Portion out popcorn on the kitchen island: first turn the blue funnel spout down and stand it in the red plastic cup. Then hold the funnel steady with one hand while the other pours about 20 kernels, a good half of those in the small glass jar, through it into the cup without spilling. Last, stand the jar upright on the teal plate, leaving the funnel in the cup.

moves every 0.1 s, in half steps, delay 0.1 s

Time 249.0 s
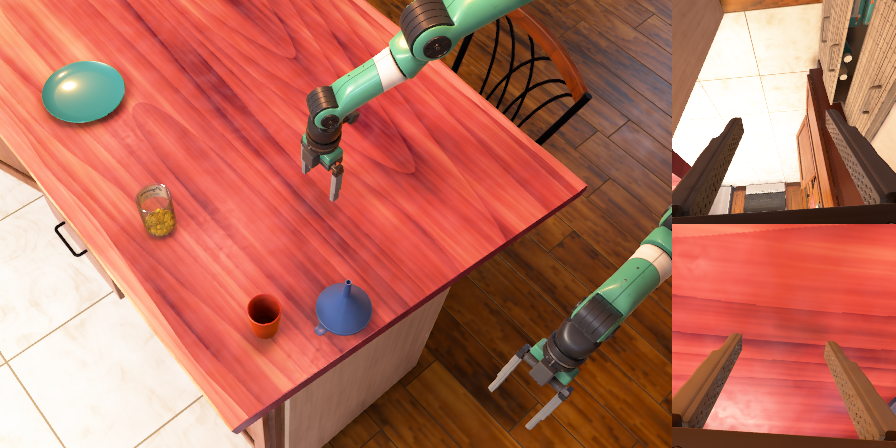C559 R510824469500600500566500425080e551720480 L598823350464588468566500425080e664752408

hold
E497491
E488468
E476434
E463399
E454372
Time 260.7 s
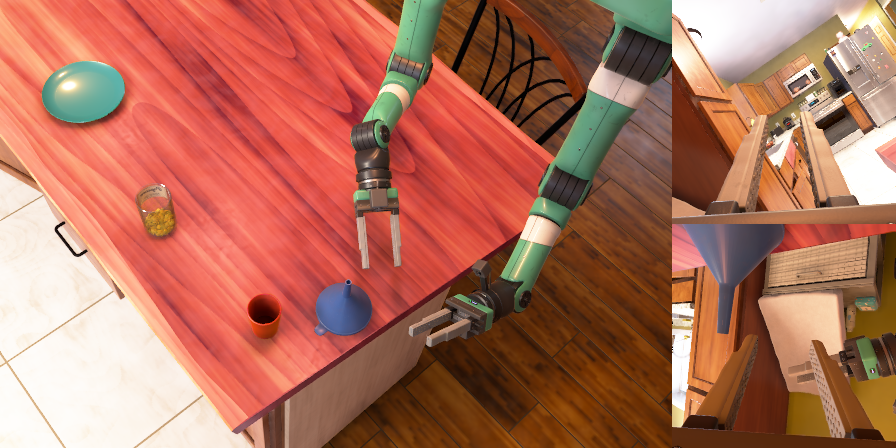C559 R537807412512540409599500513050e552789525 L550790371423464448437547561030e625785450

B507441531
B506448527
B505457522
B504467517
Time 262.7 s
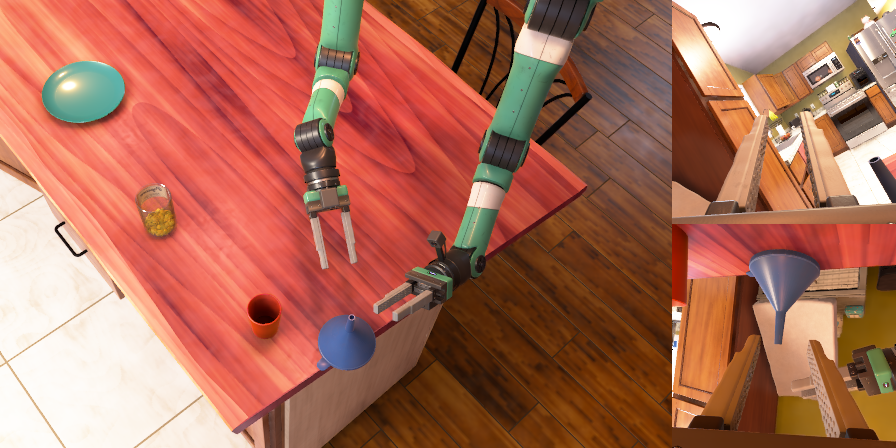C559 R519808410522543413597500525045e516787524 L537787379431462438428545553030e599785468

R519526395510502502500 L514478475502500508500
R519530408 L510484481501500506500
R517534421505502502500 L507488487
R514532438
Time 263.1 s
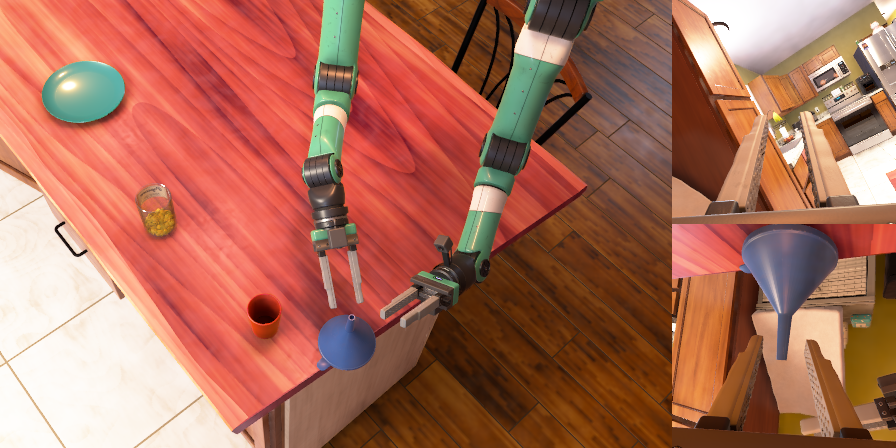C559 R523812391521549415597500524040e515781505 L540783374434460437425540553030e599784466

R510526451501500502495
R506520469500500500500
R502512483500500500495
R501506493
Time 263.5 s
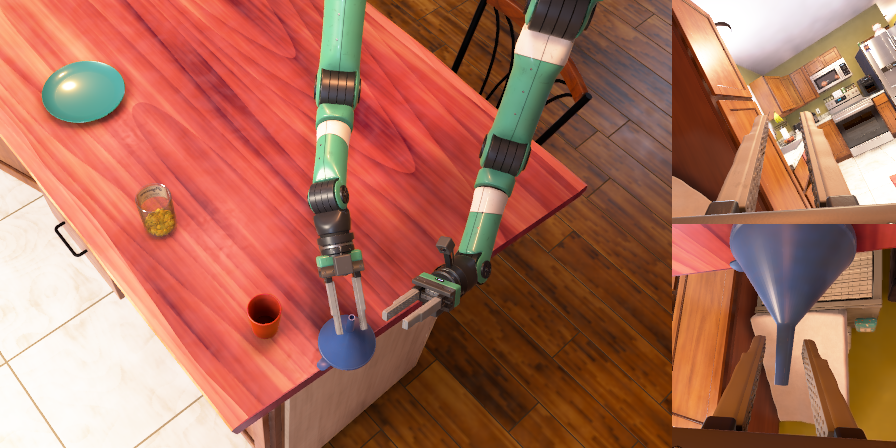C559 R525817382520550416597500524035e516775494 L540782374434459437425540553030e599784465

R501502497500500500495
hold
R500500500500500500495
hold
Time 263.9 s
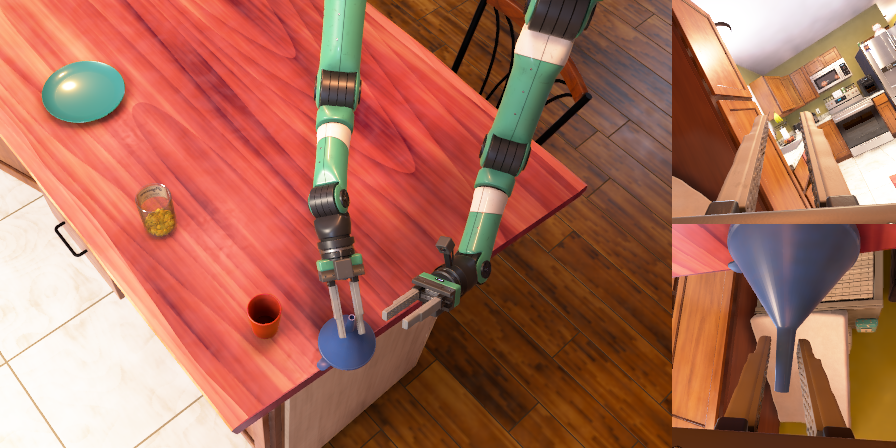C559 R525818381520550416597500524025e516774493 L540782374434459437425540553030e599784465

R500500500500500500495
hold
R500498500500500500494
R496494502
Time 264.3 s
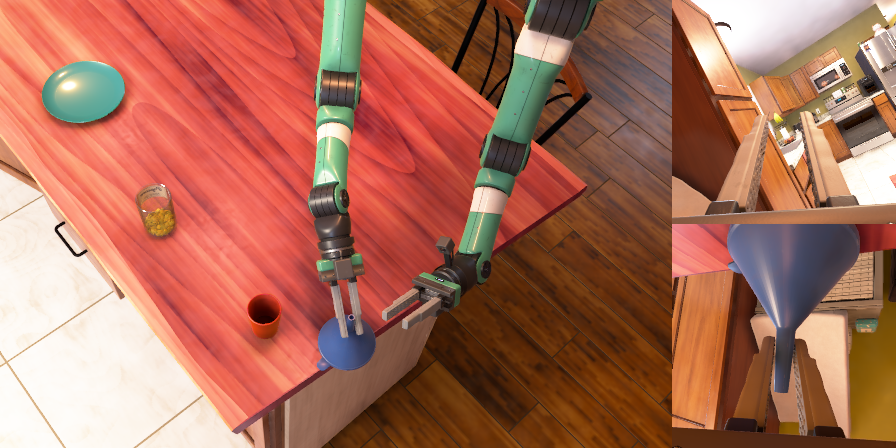C559 R525818381520550416597500524017e516774493 L540782374434459437425540553030e599784465

R493486504
R487474509501502497500
R481466515501504493500
R473460521500510484500
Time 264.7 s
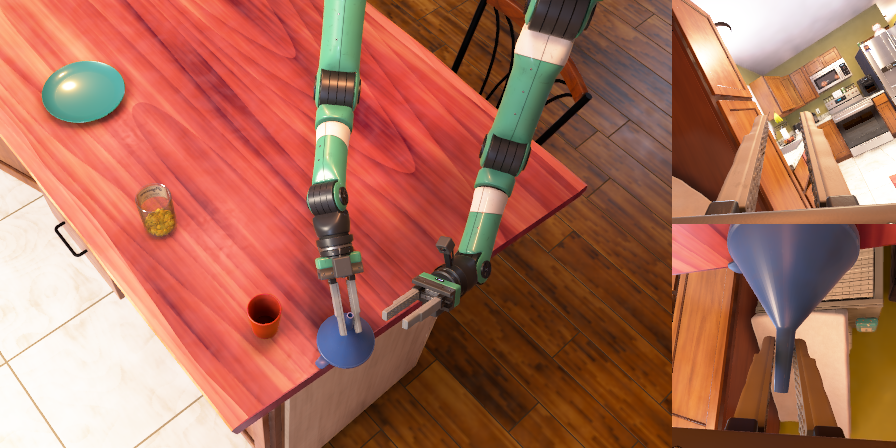C559 R524816382520550416597500523017e516775494 L540782374434459437425540553030e599784465

R466460525501514477500
R462466527504518469500
R460474528504520464500
R460478528503520460500
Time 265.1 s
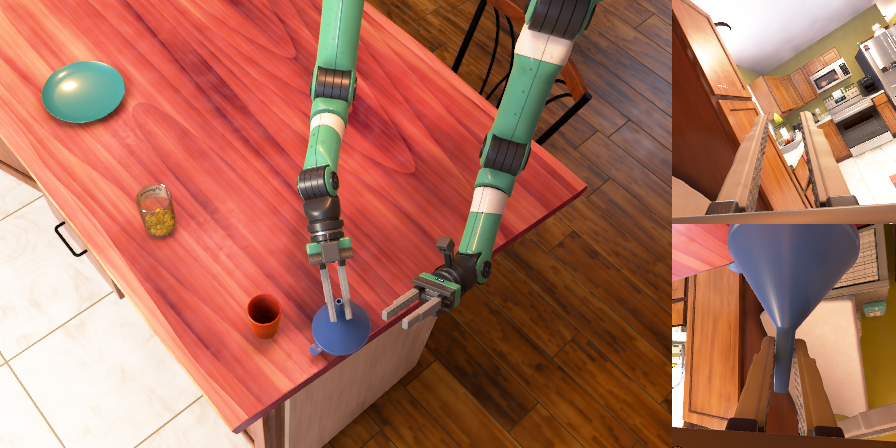C559 R519809386520548415598488516017e514778499 L540782374434459437425540553030e599784465

R463480529503522460500
R467480527503522460500
R471484527503522460500
R473486526502520458500
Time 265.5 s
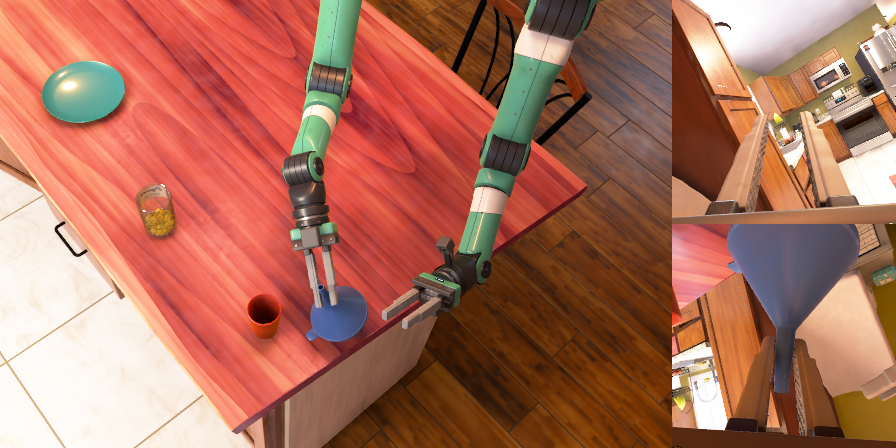C559 R512805391520545413593464503017e512781504 L540782374434459437425540553030e599784465

R475486525502520458500
R476486524502520458500
R478488523505520459500
R480490522503520460500
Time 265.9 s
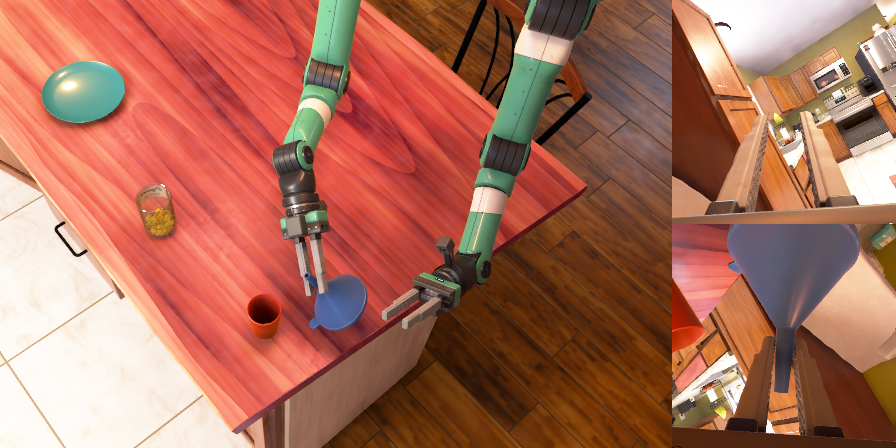C559 R508803395520542411581442491017e511783508 L540782374434459437425540553030e599784465

R481490519503520460500
R483490518502520458500
R483490516502520458500
R483492516502520458500
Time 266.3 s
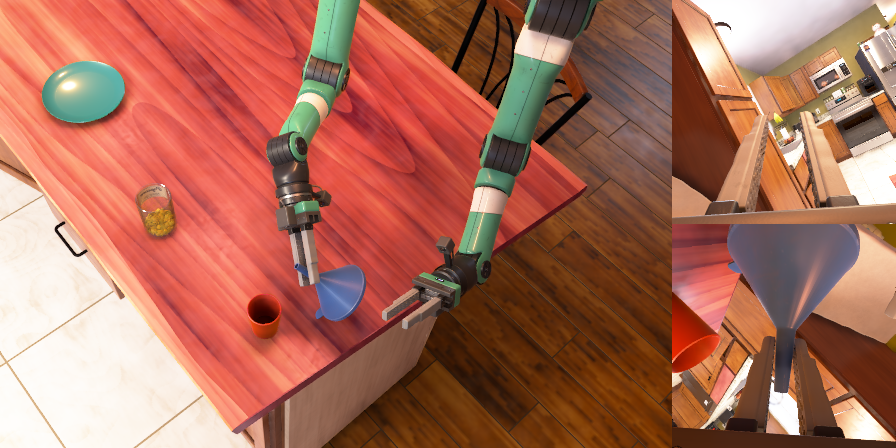C559 R504801399520539410562424481017e510784512 L540782374434459437425540553030e599784465

R484494513502518458500
R485496515502518458500 L497502504
R484496513502518458500 L496506509
R486496512502520458500 L491512516501502497500
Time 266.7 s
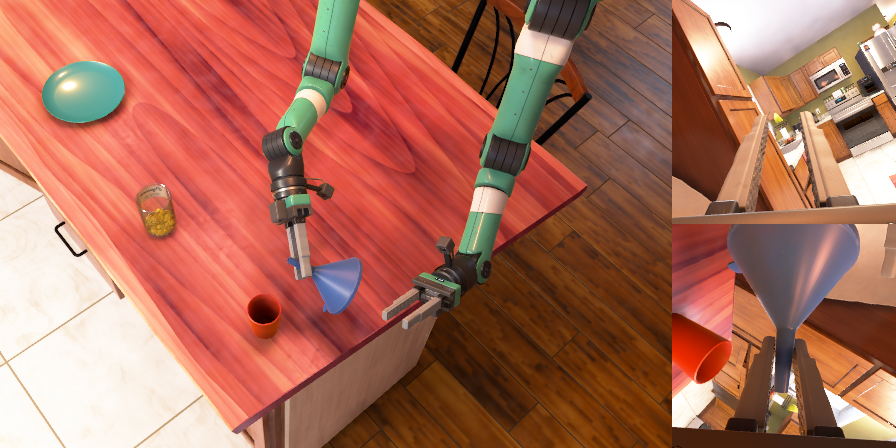C559 R502800401519535408538411473017e510785515 L540782374434459437425540553030e599784465

R486496512502520458500 L487518523500504496500
R487498509502520458500 L482522530501506493500
R487498509503518460500 L478528535501506493500
R487498509503518460500 L477528537501506493500
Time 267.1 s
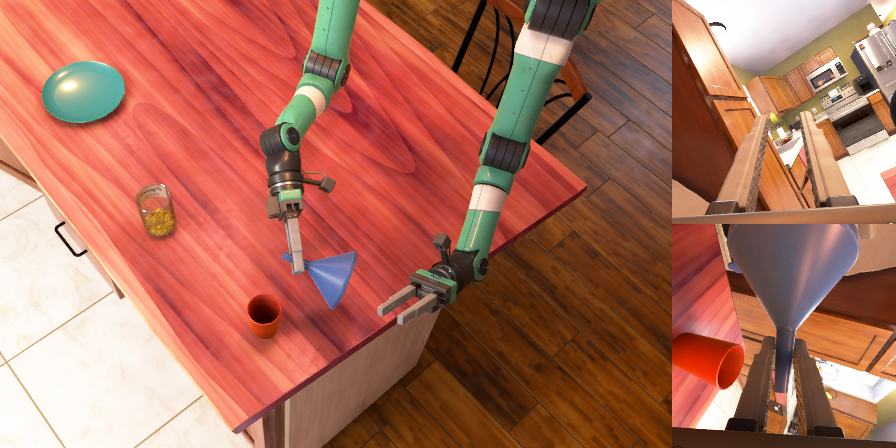C559 R499799404516532407510405469017e511786518 L538785377432461438427541554030e599785467

R487498509502518458500 L477528537501506493500
R489500508504518457500 L476528540501506493500
R488500507504518457500 L476528540501506493500
R488500507502518458500 L477528537501506493500
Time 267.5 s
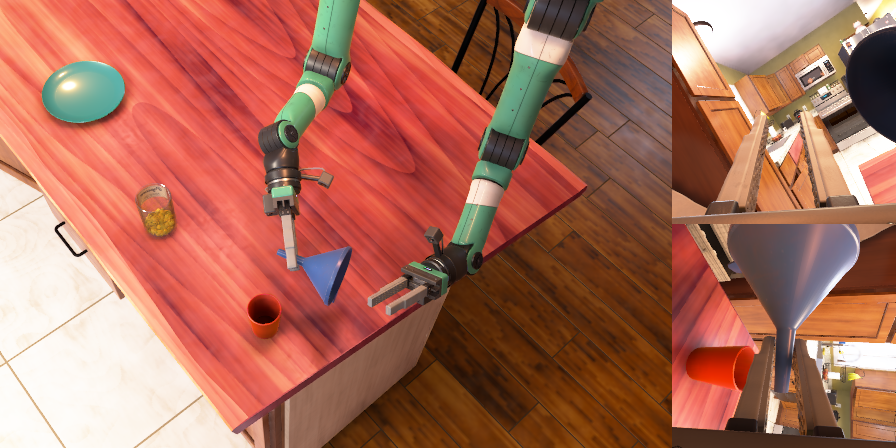C559 R497799405514530406482407467017e511786519 L534790384428464440431544557030e599786471

R488500507502520458500 L477528537501506493500
R490500507502518458500 L477528537501506493500
R492498506502518458500 L476530540501508493500
R492498506502518458500 L478530539501508493500
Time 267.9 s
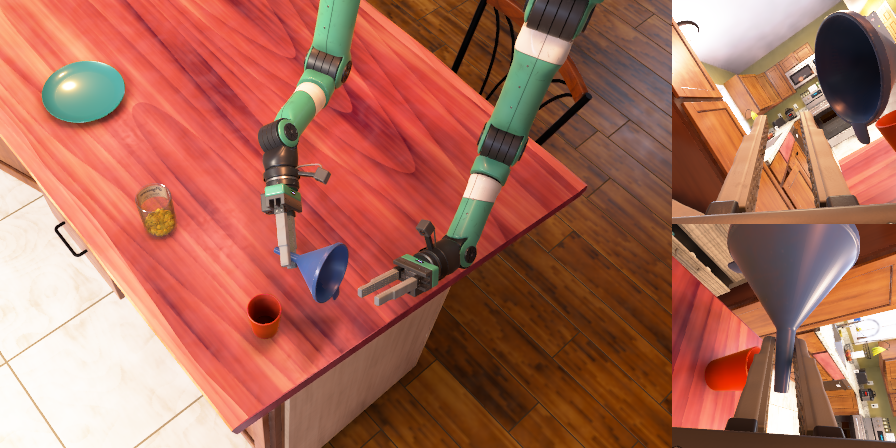C559 R495799406511529405456416469017e512787521 L530795391425467443435547559030e599787474

R492496506502518458500 L478528539501506493500
R494496506504518461500 L479526534501506493500
R493494504503516467500 L482524530499504494500
R496496502503512476500 L486518521500504496500
